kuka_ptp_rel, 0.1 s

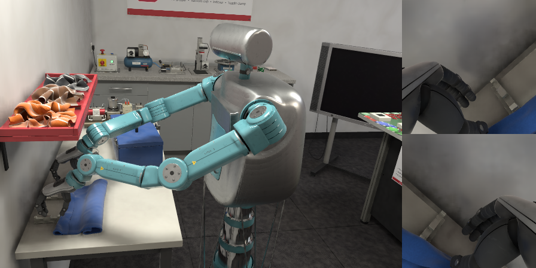R joints 66 15 -70 53 28 -48 50, 683 -139 67, 14 0 -99, 99 -1 14, 35, tips 15 22 124, 21 72 126, 4 72 125. L joints 58 0 -42 46 8 -52 36, 685 87 68, 14 0 -99, -99 1 -14, 35, tips 15 -21 125, 21 -72 125, 4 -72 126. Torso joints 387. Base. Camera 441 1133 768, -21 -91 -37, -98 20 6

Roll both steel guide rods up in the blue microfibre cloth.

R: PTP_REL {A1 -0.38, A2 -0.03, A3 -0.04, A4 1.03, A5 -0.89, A6 0.05, A7 0.63}
R: GRIP(35.8)
L: PTP_REL {A1 -0.81, A2 0.65, A3 -0.26, A4 1.75, A5 -0.15, A6 -0.06, A7 -0.07}
L: GRIP(35.3)
